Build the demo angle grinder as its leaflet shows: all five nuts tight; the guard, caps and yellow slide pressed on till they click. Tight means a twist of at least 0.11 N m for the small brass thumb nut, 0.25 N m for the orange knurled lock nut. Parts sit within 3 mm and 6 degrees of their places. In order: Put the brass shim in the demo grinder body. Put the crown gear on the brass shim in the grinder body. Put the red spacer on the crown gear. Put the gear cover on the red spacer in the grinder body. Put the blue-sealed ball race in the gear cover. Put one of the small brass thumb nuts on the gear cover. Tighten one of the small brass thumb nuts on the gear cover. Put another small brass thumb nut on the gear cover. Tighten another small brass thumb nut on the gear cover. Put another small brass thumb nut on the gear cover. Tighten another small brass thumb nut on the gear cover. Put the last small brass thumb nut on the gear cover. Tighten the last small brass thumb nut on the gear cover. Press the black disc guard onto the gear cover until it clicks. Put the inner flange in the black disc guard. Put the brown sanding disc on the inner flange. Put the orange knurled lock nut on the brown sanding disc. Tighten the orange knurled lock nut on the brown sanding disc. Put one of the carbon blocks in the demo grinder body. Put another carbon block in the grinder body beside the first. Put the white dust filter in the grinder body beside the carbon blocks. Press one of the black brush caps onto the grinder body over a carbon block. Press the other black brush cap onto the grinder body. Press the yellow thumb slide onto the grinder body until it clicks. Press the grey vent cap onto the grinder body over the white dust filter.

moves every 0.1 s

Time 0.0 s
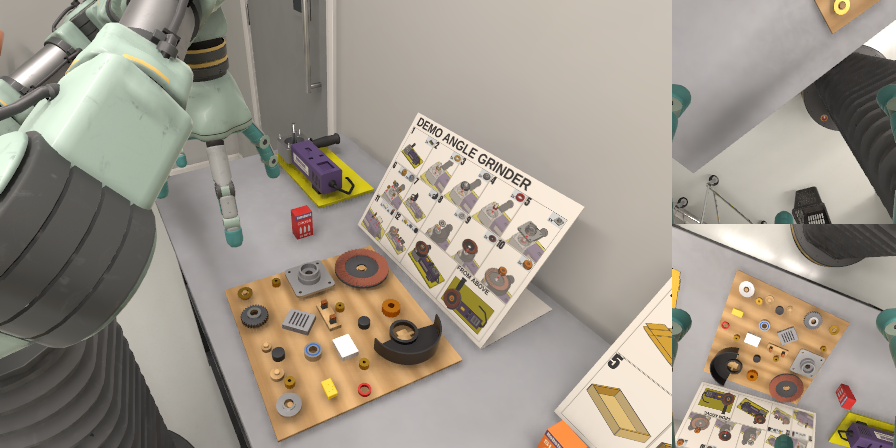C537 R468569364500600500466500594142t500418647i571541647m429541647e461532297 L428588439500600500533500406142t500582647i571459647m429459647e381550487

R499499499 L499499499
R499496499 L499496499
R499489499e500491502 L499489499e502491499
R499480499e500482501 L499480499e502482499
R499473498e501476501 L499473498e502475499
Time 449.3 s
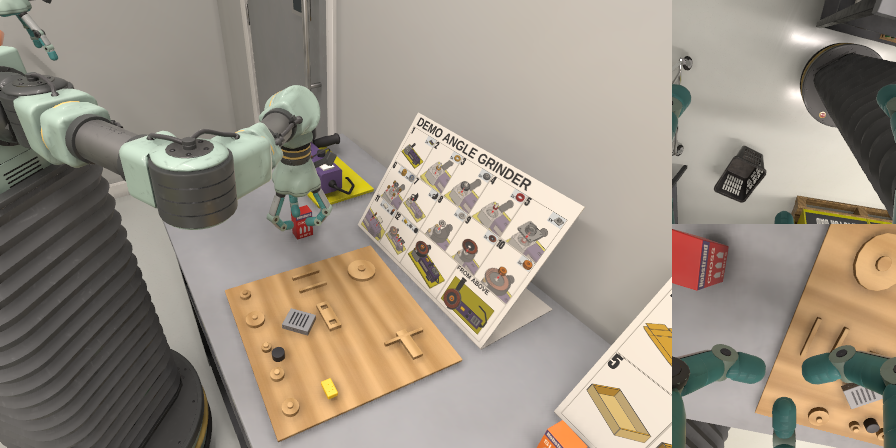C537 R483631427499600500525500403030t500477633i520511632m480512632e458565362 L308577537500600500595500468142t500582647i571459647m429459647e242538529

R492507439500505500500e461497458
R492508439500505500500e460499462
R492509440499505500500e459501464
R492511440499505499500
R492514441500505499500
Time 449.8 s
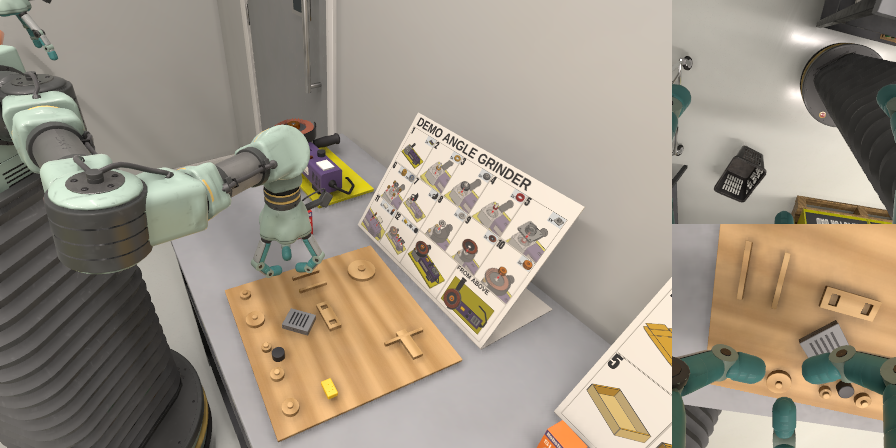C537 R480635399499600500517500401030t500477633i520511632m480512632e438564343 L308576537500600500595500468142t500582647i571459647m429459647e242538530

R493518442500505500500e460503475
R493520444500505500500e466508481
R493523451500504500500
R495525460500504499500
R496526472
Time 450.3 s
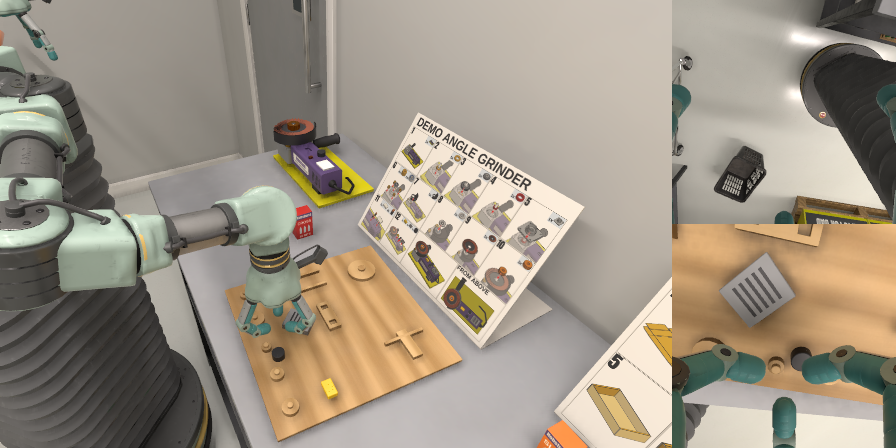C537 R477646374500600500509500400030t500477633i520511632m480512632e423567334 L308577537500600500595500468142t500582647i571459647m429459647e242538530

R498523484499502499500
R498515493
R499507498500501500500
hold
hold
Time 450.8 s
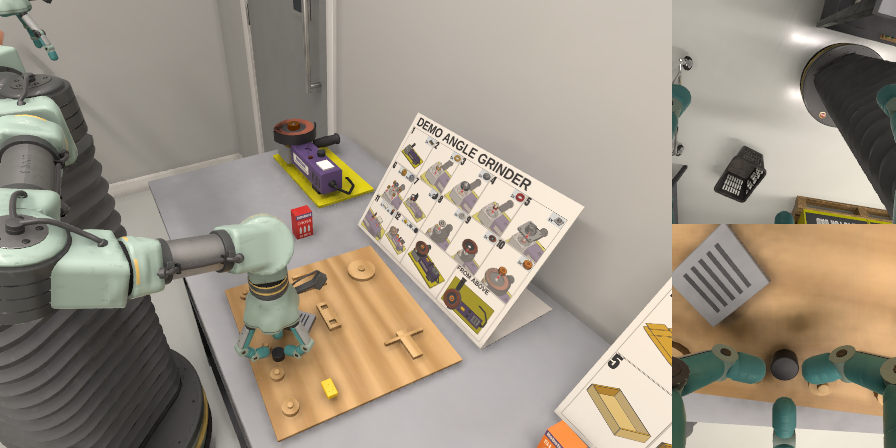C537 R477653370500600500507500400030t500477633i520511632m480512632e421571334 L308577537500600500595500468142t500582647i571459647m429459647e242538530

hold
R499502499
R499507499
R499509499
R499509499
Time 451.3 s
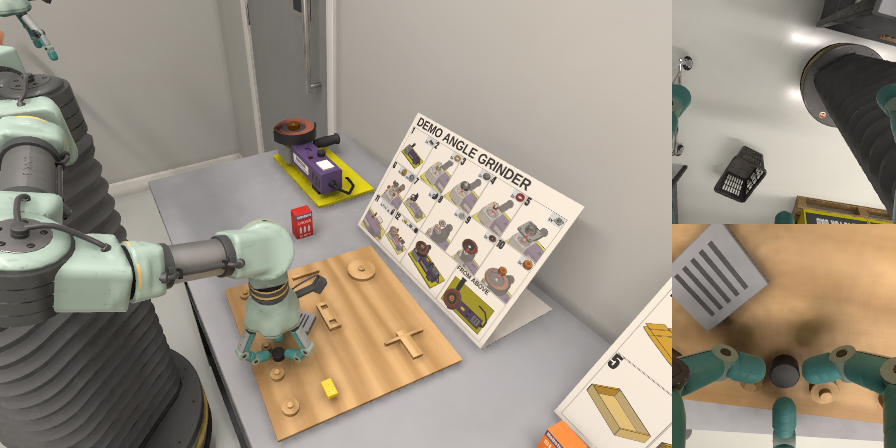C537 R477656370500600500507500400030t500477633i520511632m480512632e421572334 L308577537500600500595500468142t500582647i571459647m429459647e242538530

R500507499e503499501
R500505499e505497502
hold
hold
hold
Rt500505500i497498500m503498500
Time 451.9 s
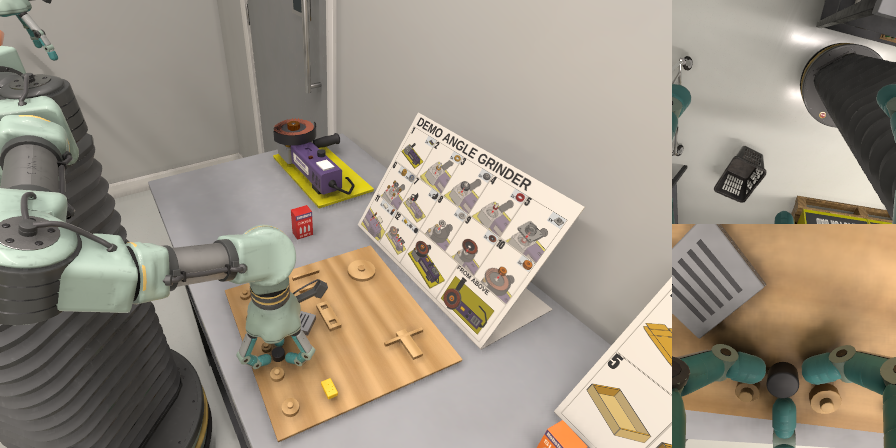C537 R477658370500600500507500400030t500477633i520511632m480512632e422572335 L308577537500600500595500468142t500582647i571459647m429459647e242538530

Ri496498500m504497500
Rt500505500i496498500
Rt500504500i496498500m504498500
Rt500504500i496498500m504498500
Rt500499500i499500500m501500500
Rt500503497i494496496m506496496
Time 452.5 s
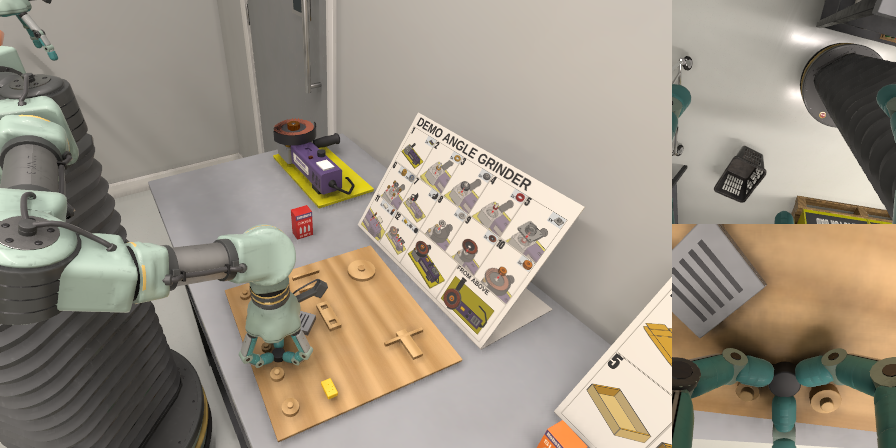C537 R477658370500600500507500400019t500482633i515509633m485509633e422572335 L308577537500600500595500468142t500582647i571459647m429459647e242538530

Rt500508494i488493491m512493491
Rt500511492i485491488m515491488
R499496500
R499492500m514492490
R498489500
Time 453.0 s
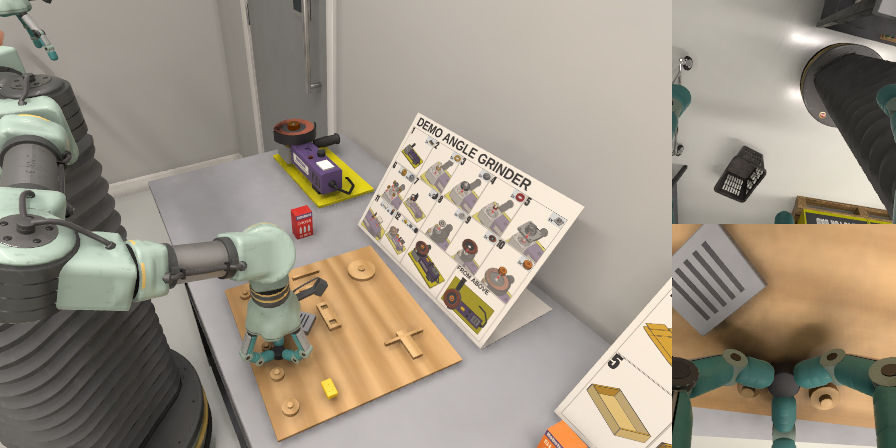C537 R477656370500600500507500400017t500483632i515508632m486508632e422571335 L308577537500600500595500468142t500582647i571459647m429459647e242538530

R498487499
R499485499
R500484499
R499489500
hold
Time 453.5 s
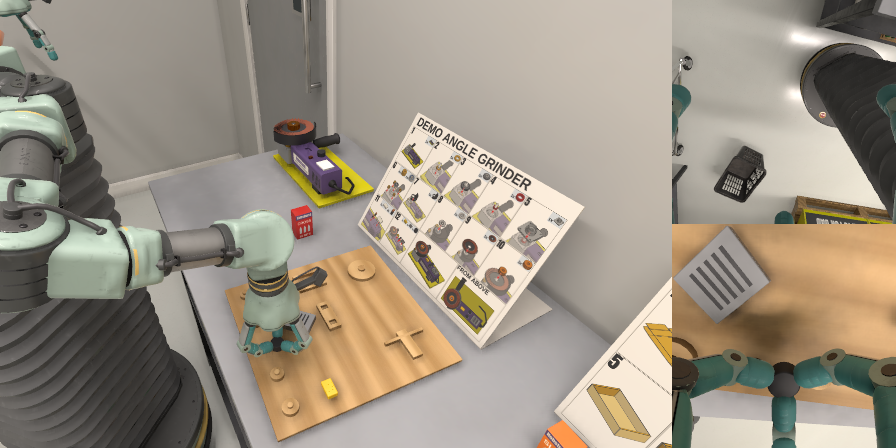C537 R477651370500600500507500400017t500483632i515508632m486508632e422567334 L308577537500600500595500468142t500582647i571459647m429459647e242538530

hold
hold
R500490507
R500481518
R501476535e517492508
R502477548e526496513
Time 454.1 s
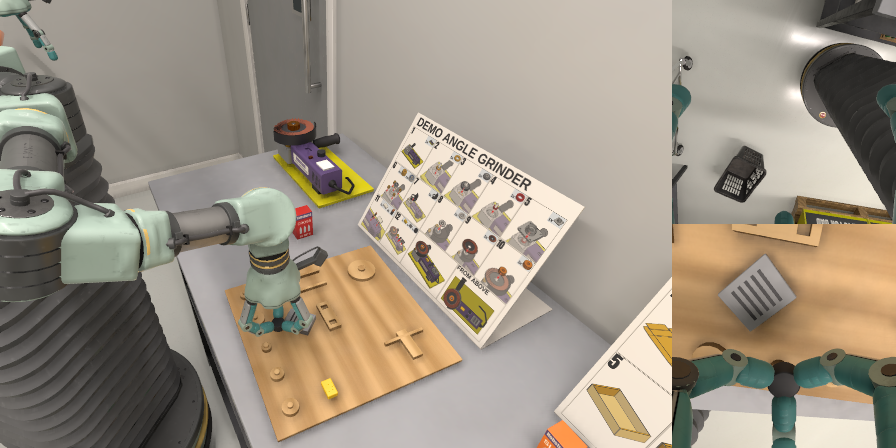C537 R477645379500600500507500400017t500483632i515508632m486508632e425564335 L308577537500600500595500468142t500582647i571459647m429459647e242538530

R503480556e535499519
R503483559e538500522
R504486560e541501527
R503488561e542504530
R502489561e543505535
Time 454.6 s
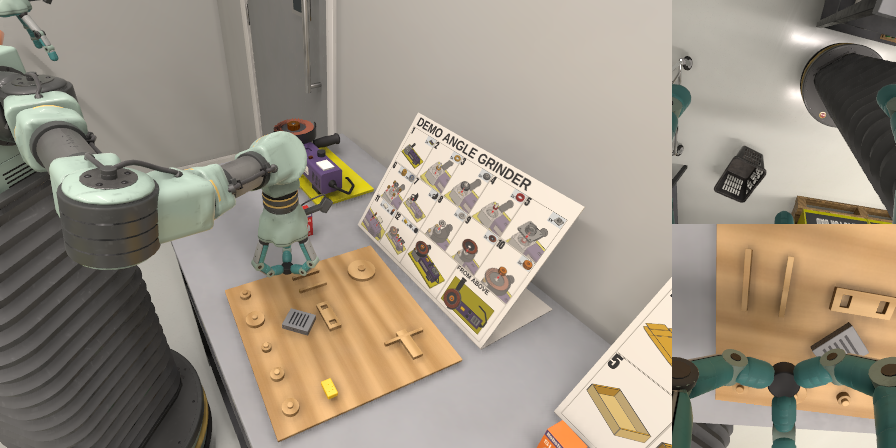C537 R479638407500600500507500400017t500483632i515508632m486508632e442564346 L308577537500600500595500468142t500582647i571459647m429459647e242539530

R503488561e542505538
R503490561e542504543
R503491561e540504547
R503491561e538504550
R503492561m513491490
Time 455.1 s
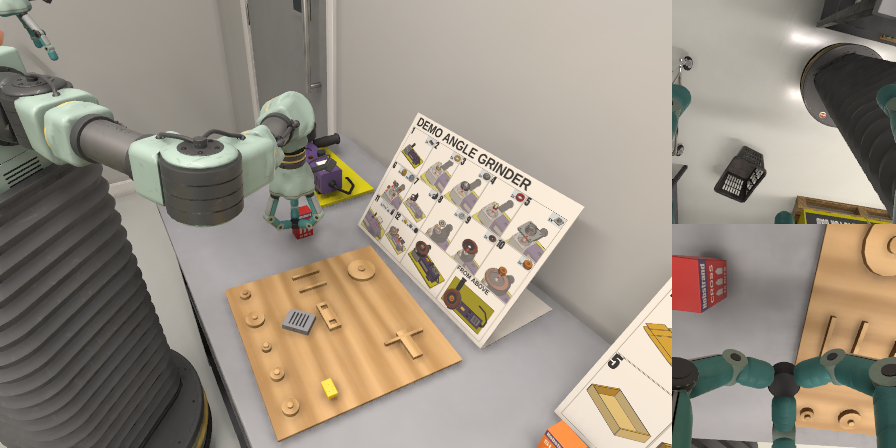C537 R481634436500600500507500400017t500483632i515508632m486508632e461566366 L308577537500600500595500468142t500582647i571459647m429459647e242538529

R502493561
R502493561
R502493561
R502494561
R503494561501499499500
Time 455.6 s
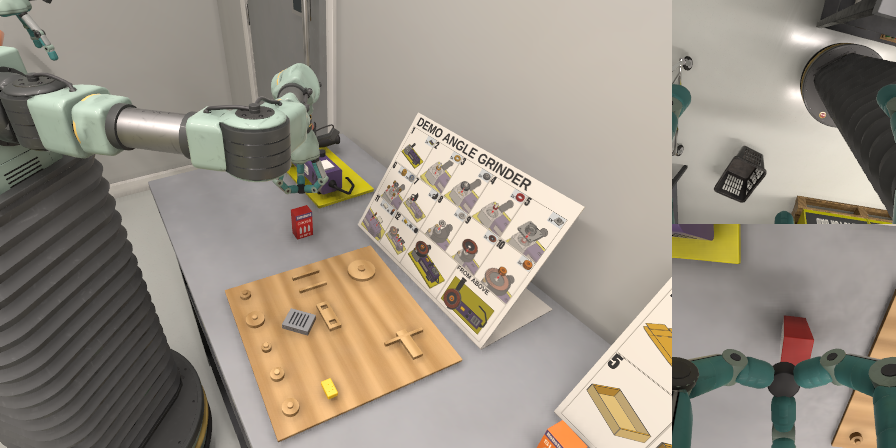C537 R483632466500600500507500400017t500483632i515508632m486508632e474567393 L308577537500600500595500468142t500582647i571459647m429459647e242538529

R503495561
R503495561e509499564
R502497561500500500500e505498564
R502497561e501498564
R502499559e497500563
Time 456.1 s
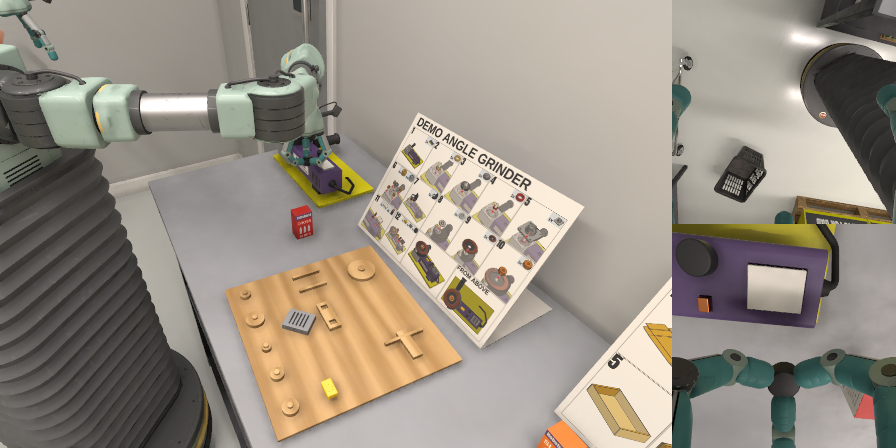C537 R484631495499600500508500400017t500483632i515508632m486508632e477567422 L308577537500600500595500468142t500582647i571459647m429459647e241538530

R502500553
R502502544
R501506529
R500509516
R500507507
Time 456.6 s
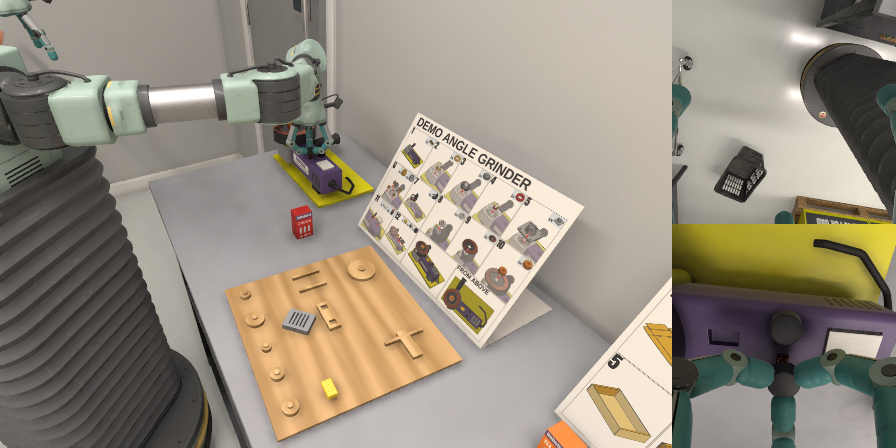C537 R485634511500600500508500400017t500483632i514508632m486508632e474568441 L308577537500600500595500468142t500582647i571459647m429459647e241538529

hold
Ri486490488
hold
hold
R498500498
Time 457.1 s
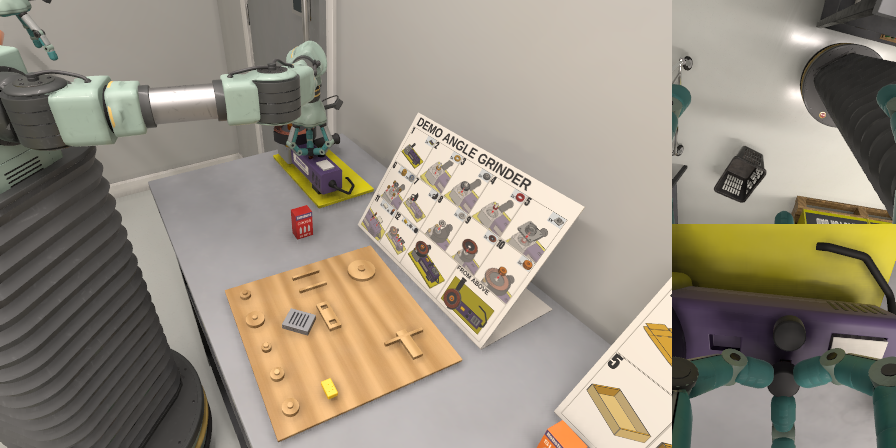C537 R485634512500600500508500400017t500483632i515508632m486508631e474568442 L308577537500600500595500468142t500582647i571459647m429459647e241538529

R498502498
R499503498
R499503499
R499503499
R499502500
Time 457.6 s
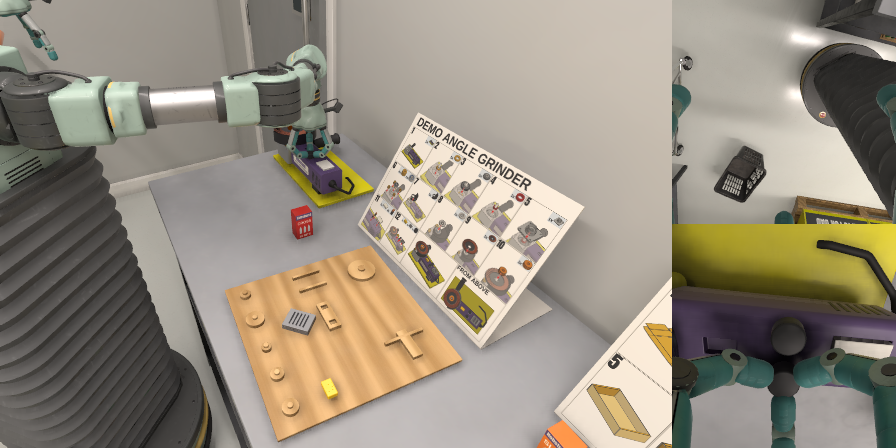C537 R485637511500600500508500400017t500483632i515508632m486507631e474569442 L308577537500600500595500468142t500582647i571459647m429459647e241538529

R499502500
R499501499
hold
hold
R499501499m512491491
R499503499
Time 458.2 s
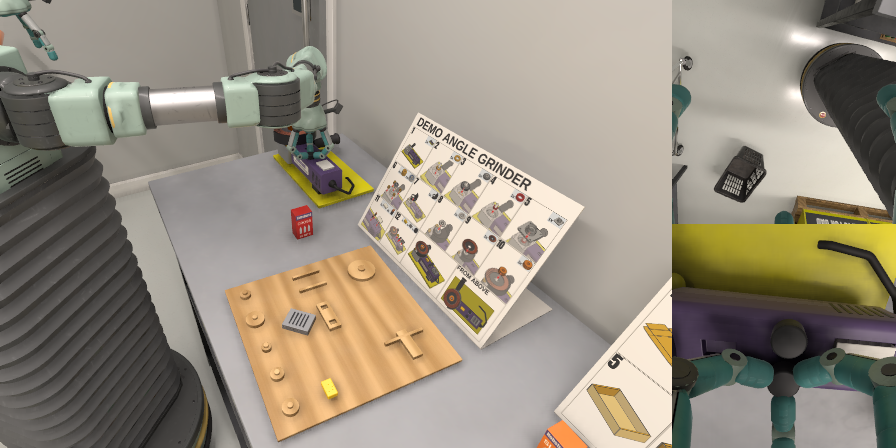C537 R485637512500600500508500400017t500483632i515508632m486507631e474570442 L308577537500600500595500468142t500582647i571459647m429459647e241538529

R499505499
R499506499
hold
hold
R499503499
R499501499
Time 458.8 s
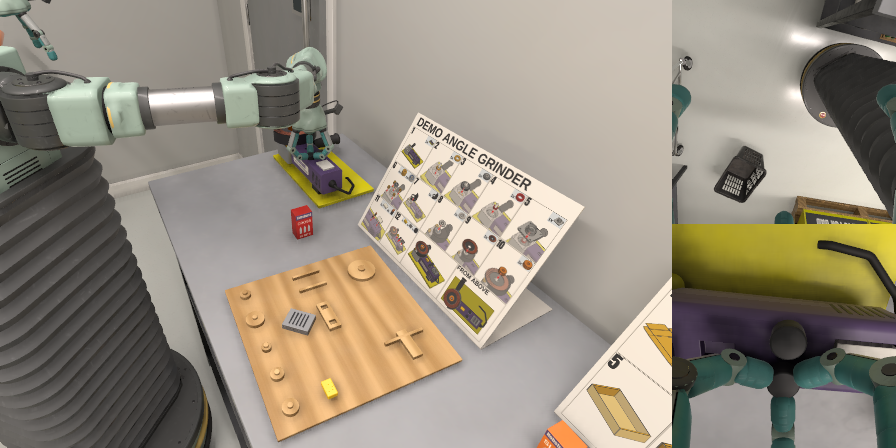C537 R485638511500600500508500400017t500483631i515508631m486507631e474570442 L308577537500600500595500468142t500582647i571459647m429459647e242538529

R499498499
R499497499
R499496499
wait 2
Rt500505497i492495495m507496496
Rt500500499i499500500m501500500
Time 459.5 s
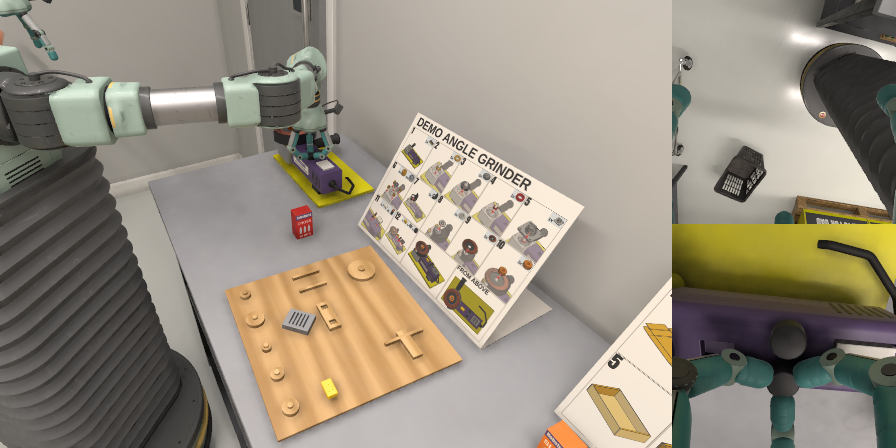C537 R485637511500600500508500400017t500483632i515508632m486507632e474570442 L308577537500600500595500468142t500582647i571459647m429459647e241538529

Rt500498500i501501500m499501500
Rt500497500i503502500m498501500
Rt500496500i503502499m497502499
Ri503502500
R498499499m497502500
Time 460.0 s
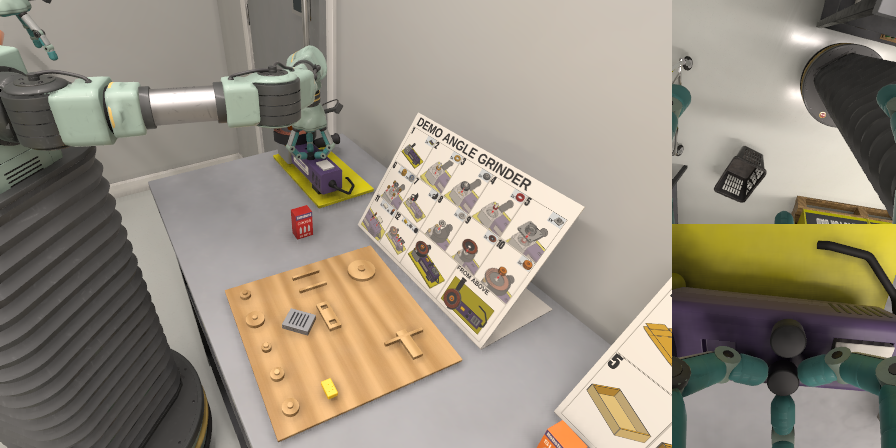C537 R485637511500600500508500400025t500478632i518510632m483509632e474570442 L308577537500600500595500468142t500582647i571459647m429459647e241538529

hold
R498494499i501501501m498502501
R499485499
R499475499
R499469499t500500501
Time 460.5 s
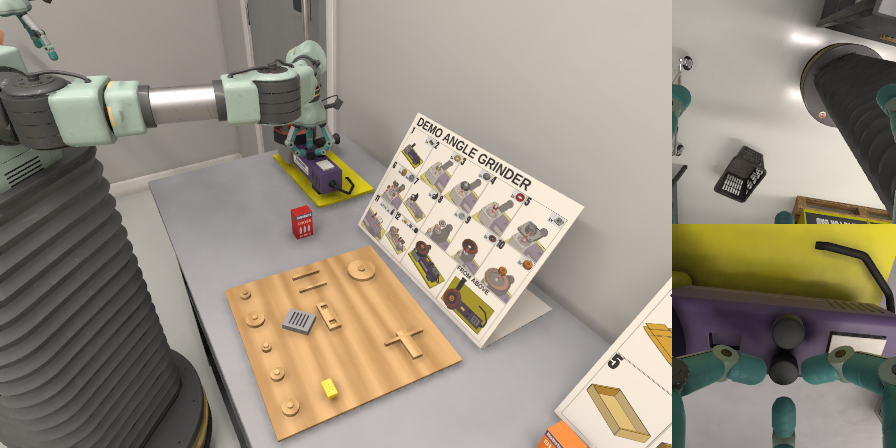C537 R485633511500600500508500400029t500477632i519511633m480511633e474568441 L308577537500600500595500468142t500582647i571459647m429459647e241538529

R499470499
R499475499
R499482499
hold
hold
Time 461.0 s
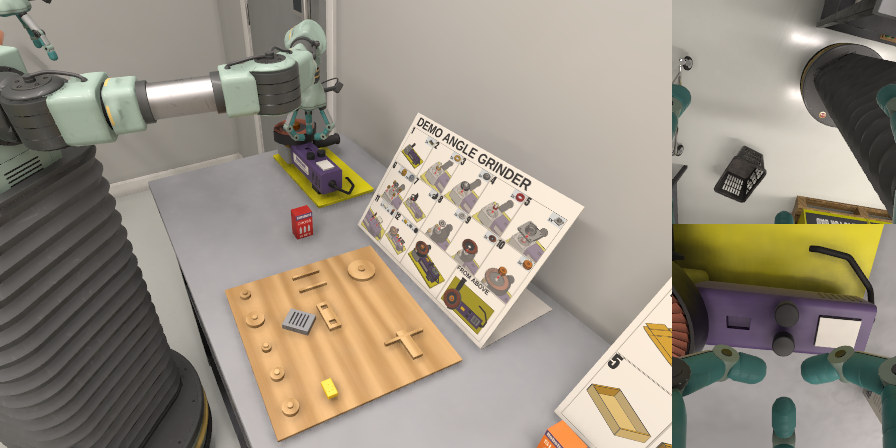C537 R485623511500600500508500400029t500477633i519511633m480511633e474563441 L308577537500600500595500468142t500582647i571459647m429459647e241538529

hold
Rt500499500i501501500
Rt500493506i507504506m494504506
Rt500477513i522513514m478513514
Rt500457515i536521515m464521515
Rt500456508i542524507m458524507
